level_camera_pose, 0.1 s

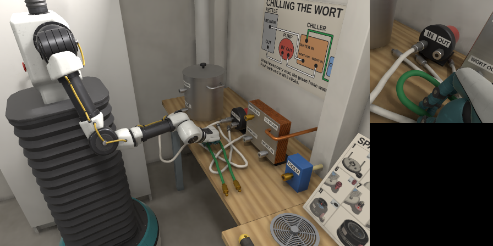R 69 692 986, 2 91 40, 83 -24 50, 6, tips 18 30 126, 27 51 126, 8 50 126, -10 43 55, -22 42 51. Base. Camera 726, -3 51 86, 100 5 0
R517673497502591540583476550006t500500500i500500500m500500500r500500500l500500500 B500500500

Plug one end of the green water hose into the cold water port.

R517673497502591541583476550000t498518494i497496498m497498496r500499501l500500502
